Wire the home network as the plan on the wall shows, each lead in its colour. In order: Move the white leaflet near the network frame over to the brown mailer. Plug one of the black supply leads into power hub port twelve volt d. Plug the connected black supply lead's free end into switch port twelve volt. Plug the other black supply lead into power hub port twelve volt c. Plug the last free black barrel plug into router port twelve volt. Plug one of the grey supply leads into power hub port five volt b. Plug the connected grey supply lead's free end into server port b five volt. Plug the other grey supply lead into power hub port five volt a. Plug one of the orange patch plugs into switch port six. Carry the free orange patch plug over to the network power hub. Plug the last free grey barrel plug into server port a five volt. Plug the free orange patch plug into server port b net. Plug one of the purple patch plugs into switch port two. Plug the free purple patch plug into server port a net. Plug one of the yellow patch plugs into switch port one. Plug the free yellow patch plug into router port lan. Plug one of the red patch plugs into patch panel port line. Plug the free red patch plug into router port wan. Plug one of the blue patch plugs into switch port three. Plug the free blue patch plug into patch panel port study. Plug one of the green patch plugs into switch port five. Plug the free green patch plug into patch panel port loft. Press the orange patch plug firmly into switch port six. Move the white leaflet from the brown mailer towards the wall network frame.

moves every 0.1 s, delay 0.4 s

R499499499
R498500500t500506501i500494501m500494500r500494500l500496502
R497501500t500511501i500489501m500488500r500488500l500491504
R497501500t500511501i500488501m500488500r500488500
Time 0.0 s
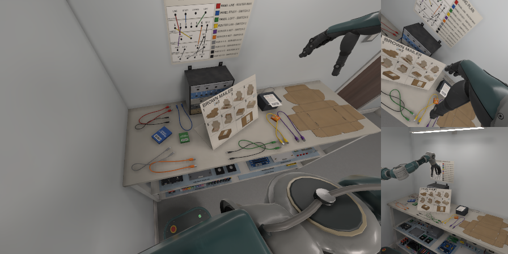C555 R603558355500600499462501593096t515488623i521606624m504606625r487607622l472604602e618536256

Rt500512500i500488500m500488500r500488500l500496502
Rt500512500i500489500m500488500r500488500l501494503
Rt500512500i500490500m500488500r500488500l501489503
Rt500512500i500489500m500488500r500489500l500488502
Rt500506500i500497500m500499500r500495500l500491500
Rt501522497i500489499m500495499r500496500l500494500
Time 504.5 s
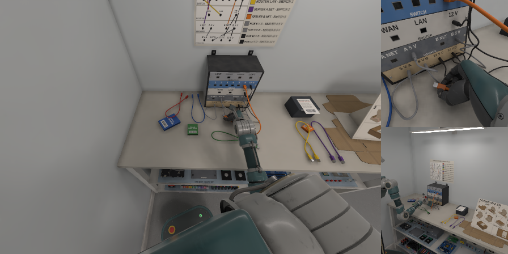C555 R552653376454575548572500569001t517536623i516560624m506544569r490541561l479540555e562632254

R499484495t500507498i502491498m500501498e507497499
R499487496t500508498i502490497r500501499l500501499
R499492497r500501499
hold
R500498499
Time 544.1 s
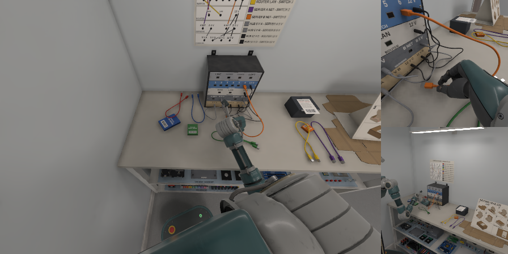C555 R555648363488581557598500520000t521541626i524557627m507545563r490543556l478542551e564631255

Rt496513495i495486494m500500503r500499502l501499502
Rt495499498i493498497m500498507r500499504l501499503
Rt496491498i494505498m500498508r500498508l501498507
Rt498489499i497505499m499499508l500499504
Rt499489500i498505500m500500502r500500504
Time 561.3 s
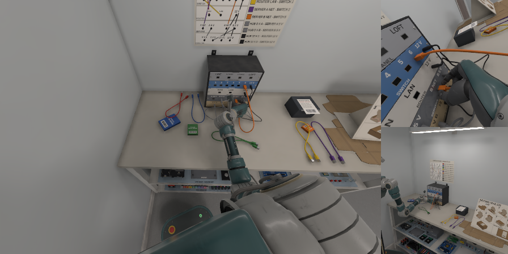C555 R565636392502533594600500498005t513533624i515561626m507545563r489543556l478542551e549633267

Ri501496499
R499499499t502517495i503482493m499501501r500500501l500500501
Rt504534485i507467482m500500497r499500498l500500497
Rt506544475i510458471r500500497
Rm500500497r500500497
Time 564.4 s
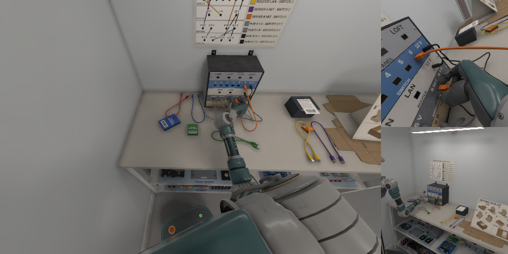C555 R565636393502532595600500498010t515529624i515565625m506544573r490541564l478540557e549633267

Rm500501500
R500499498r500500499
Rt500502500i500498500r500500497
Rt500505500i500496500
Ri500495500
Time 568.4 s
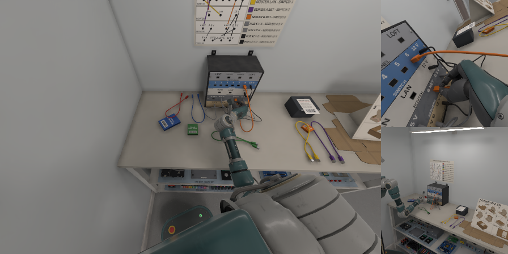C555 R565636390503531595600500497000t514540623i518551624m506543569r490541560l478540555e551634265

R499498497t500502500i500498500m500500501r500501503l500500501
R499496489i501496500l500500501
R499496482
R499495477
R499495477r500500499
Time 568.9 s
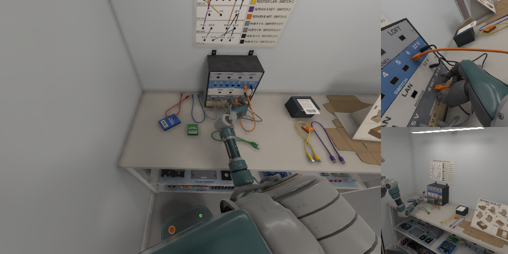C555 R565637390502531595600500497015t515527625i514569625m506543574r490539565l479539558e551633265

R500496484
hold
hold
hold
hold
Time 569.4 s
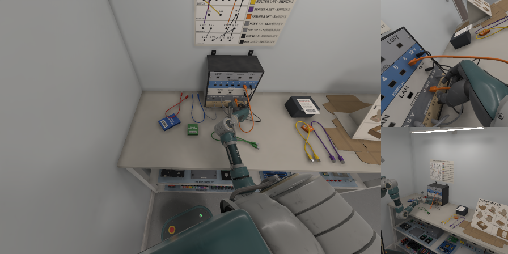C555 R565635382502531595600500498012t515528624i516566625m506543574r490540567l479539559e552634257

hold
hold
R501488492e508498496
R504476484
R506464477
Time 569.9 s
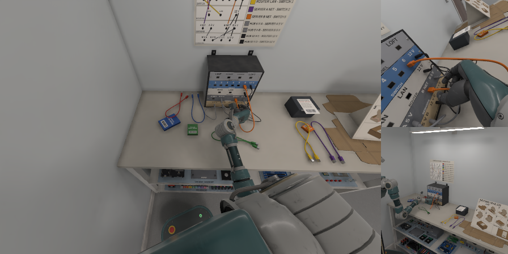C555 R565634381502531595600500497011t515528624i516566625m506543574r490540567l479539559e552635256

R507458474e512498487
R507455472e515497489
R508455472e515497491
R508455472e513496493
R507456473e512496496
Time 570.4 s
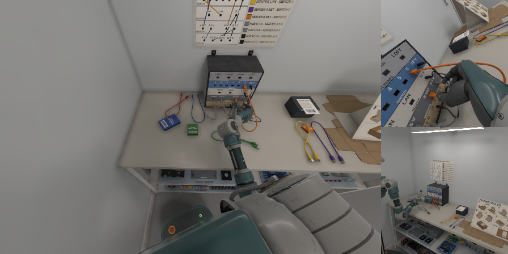C555 R566626376502531595600500497011t515528624i516566625m506543574r490540567l479539559e555634253

R505463477e511497499
R504472483
R502484490
hold
hold
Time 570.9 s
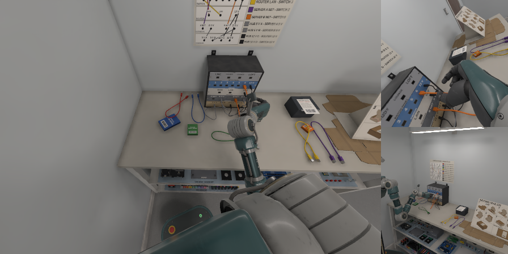C555 R570604362502531595600500498011t515528624i516566625m506543574r490540567l479539559e561632249

hold
hold
Rt500495501i499507501
Rt500482502i499520502
Rt500469501i500531500
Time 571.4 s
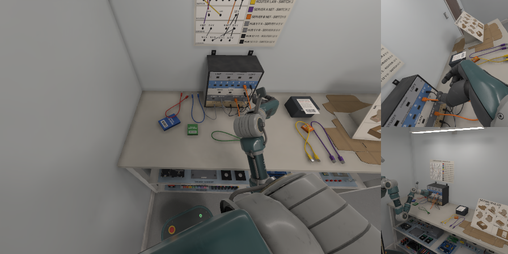C555 R572596358502531595600500498011t515528624i516566625m506543574r490540567l479539559e563632249

Rt500467498i500531497
Rt500477496
Rt500489497
hold
hold
R496507502t500504501i500495502
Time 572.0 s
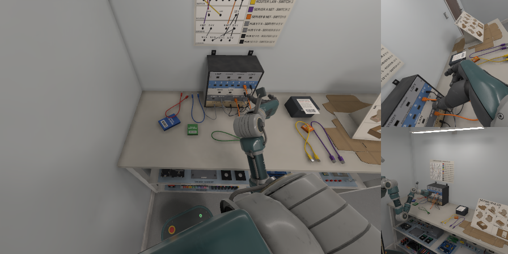C555 R572596358502531595600500498057t515499626i515597626m506544574r490540567l479539559e563632249

R492515505t500510502i500490502
R488523508t500509501i500492501e492502495
R486526509t500506500i500495500e491502495
R485528510t500504500i500497500e489503496
R485528510t500510501i501489501m500500499r500500499l500500499e490503498
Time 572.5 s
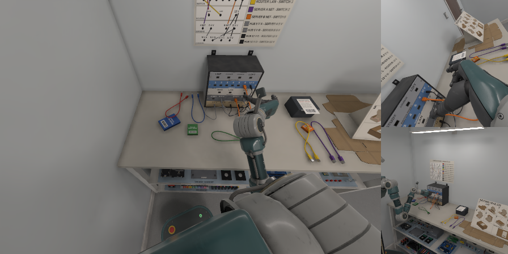C555 R571597358502531595600500498070t515489623i515604624m506544574r490540567l479539559e563632249

R485528510t500501500i500499500m499500500l500500501e498501501
R485528510e505499503
R485528510l500500501e502500504
R485526509t500499500m501500500e495501504
R483516504e492502502
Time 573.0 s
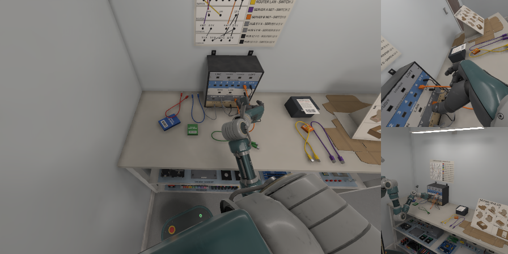C555 R565611363502531595600500497051t515502625i515591626m506544574r490540566l479539559e557634247

R481502497e497501502
R484483487e501500500
R489468481e509498501
R492461478e508498502
R492459479501500499500e503500504
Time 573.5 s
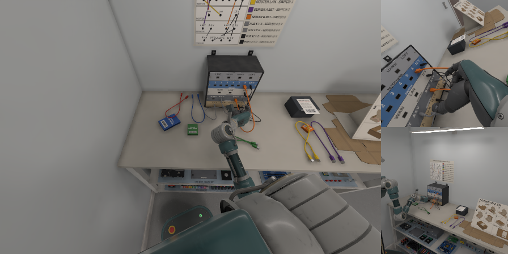C555 R557624368502531595600500497053t515500625i515593625m506544574r490540566l478539560e556634249

R491458478503502497500e495502505
R490458478505504494500e492502506
R491460479507507490500e491501507
R493464480509508488500e494501506
R504471481508508489500e504499500
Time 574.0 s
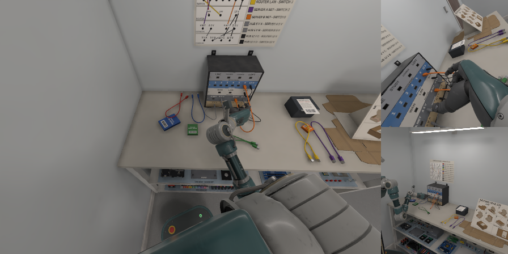C555 R551609360502531595600500497053t515500625i515593625m507544574r490540566l478539560e557634250

R517477483507506491500e508499490
R527486486e513497484
R527494489502501498500e517496483
R518498494
R506499497
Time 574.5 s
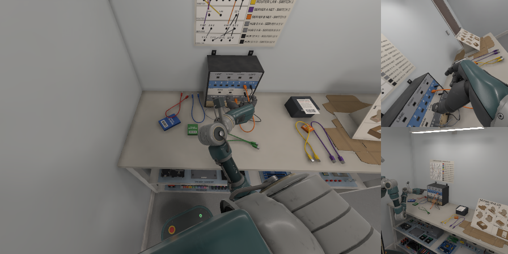C555 R550590350517519597598485486053t515500625i515593625m507544574r490540566l478539560e555634252

hold
hold
hold
hold
B499498500
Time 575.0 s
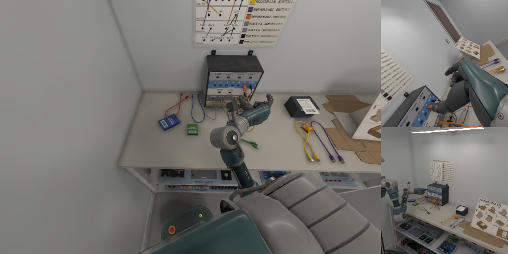C555 R560586346520514597597481482053t515500625i515593625m507544574r490540566l478539560e560633246

B497495500
B494489499
B491484499
B488478498
B485472498
B482467498
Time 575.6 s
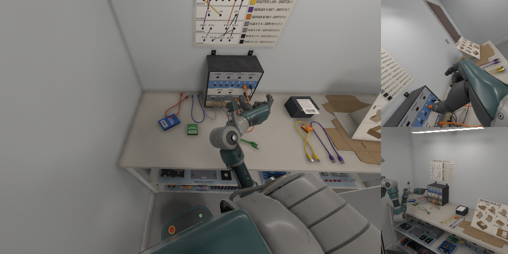C555 R560586345521514597597481482053t515500625i515593625m507544574r490540566l478539560e561633246

B479463498
B477459498
B475455497
B473451497
B471448496
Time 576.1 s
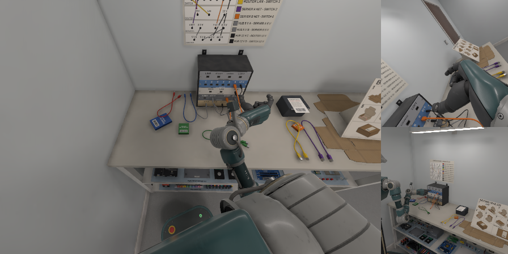C555 R560586345521514597597481482053t515500625i515593625m507544574r490540566l478539560e561633246

B470446496
B469444496
B468443497
B467441497
B467441496
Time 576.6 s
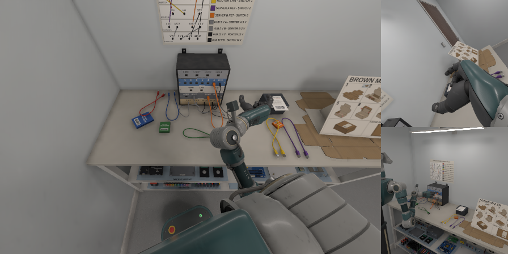C555 R560586345521514597597481482053t515500625i515593625m507544574r490540566l478539560e561633246

B467441496
B468442496
B469444497
B470446496
B471448497
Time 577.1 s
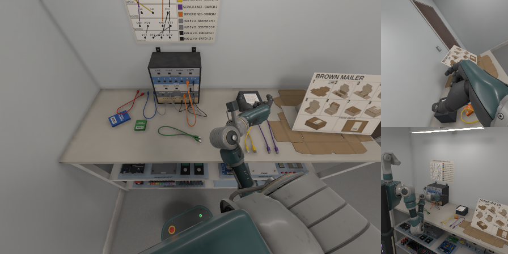C555 R560586345520514597597481482053t515500625i515593625m507544574r490540566l478539560e560633246

B472450497
B474454497
B476458497
B479463497
B482467498
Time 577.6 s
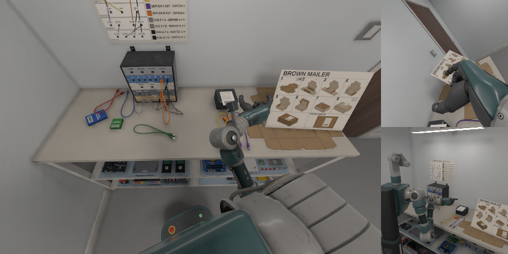C555 R559586345520514597597481482053t515500625i515593625m507544574r490540566l478539560e560633246

B485472498
R499500500 B488477499
B490482499
B493488499
B496494500
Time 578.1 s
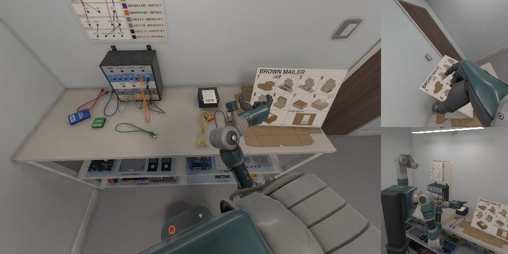C555 R559586345520514597597481482053t515500625i515593625m507544574r490540566l478539560e560633246

hold
hold
hold
hold
hold
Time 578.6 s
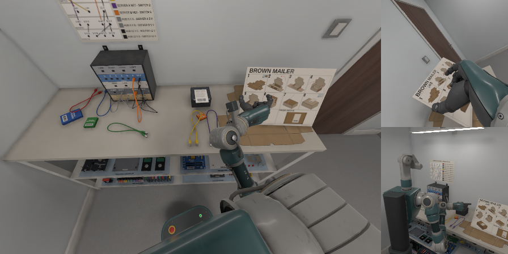C555 R559586345520514597597481482053t515500625i515593625m507544574r490540566l478539560e559633246

hold
hold
hold
R497501499500496497500
R495502499500491495500
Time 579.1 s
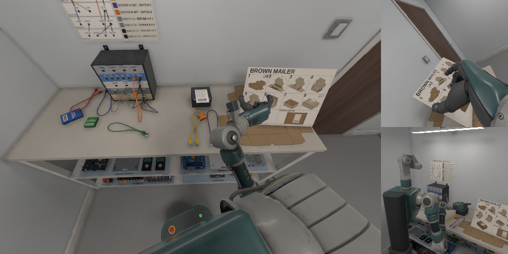C555 R560586346521514597597481482053t515500625i515593625m507544574r490540566l478539560e560633246

R493503498500486492500
R491503498500484491500
R490504499500483490500e542477478
R491504500500483490500
R491504500499482490500
R490504499499482490500
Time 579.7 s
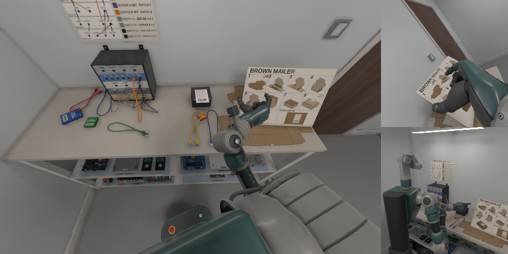C555 R558587346511513599597475493053t515500625i515593625m507544574r490540566l478539560e567630241

R490503499500483490500
R490503500500483490500e533468492
R490504501500483490500e532467495
R490504501499483490500
R490504501499483490500e520475494
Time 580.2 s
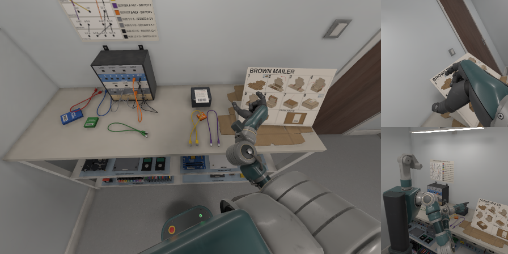C555 R552590346483515597588459522053t515500625i515593625m507544574r490540566l478539560e586617231

R490504501499483490500e508486489
R491504501500483490500e498496486
R491504501500483490500e493502486
R492504501499483490500e492505490
R492504501499483490500e493507495
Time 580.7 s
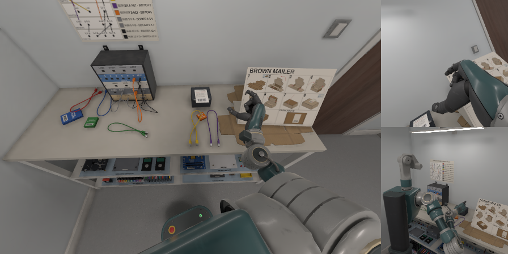C555 R546592346458521588569445547053t515500625i515593625m507544574r490540566l478539560e600602228

R493504501500482490500
R493504502500482490500
R493504502499483490500
R493505502499483490500
R494505501500483490500
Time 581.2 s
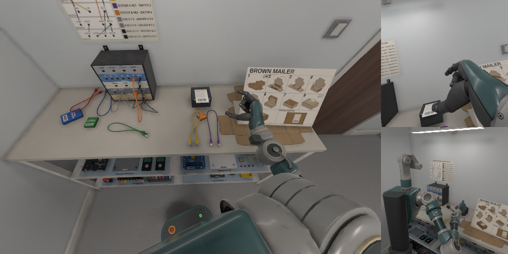C555 R542594346438531572542436564053t515500625i515593625m507544574r490540566l478539560e598603223

R494505501500483490500e501505518
R494506501499483490500
R495507502499483490500
R496510501498483491500
R496513501498483491500
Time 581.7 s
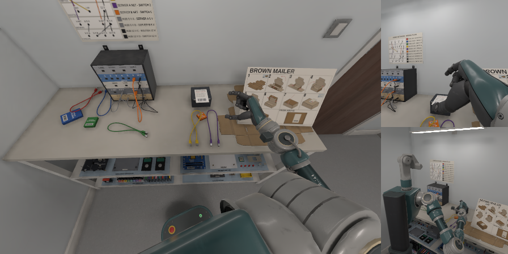C555 R538597346425543550509431572053t515500625i515593625m507544574r490540566l478539560e600603229

R498516500497483490500
R500517500497483490500
R504517500497483490500
R506518500498483490500
R507519499498483490500
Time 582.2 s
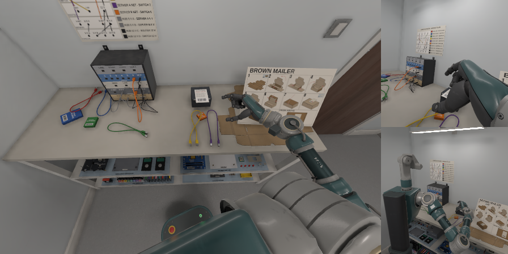C555 R536603345422557525475434571053t515500625i515593625m507544574r490540566l478539560e604601240

R507520499497483490500
R507519499497483490500e503487530
R506518499497483490500e502487531
R504515499497483490500
R502512500496484489500
